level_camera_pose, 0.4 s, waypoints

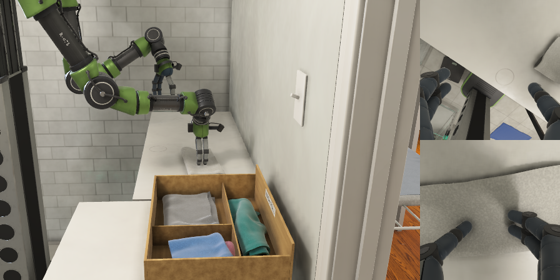R -28 576 1485, 0 100 0, 18 0 -98, 50, tips 0 -34 146, 12 33 147, -12 33 147. L -180 404 1734, 0 100 0, 59 0 -81, 110, tips 0 64 145, 12 -63 146, -12 -63 147. Base. Camera 602, 0 32 95, 100 -1 0
R493644621500600500518500402050t500500500i500500500m500500500 L455601683500600500559500419110t500500500i500500500m500500500 B500500500

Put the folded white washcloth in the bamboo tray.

R493645621500600500517500401050 L455601683500600500560500420109
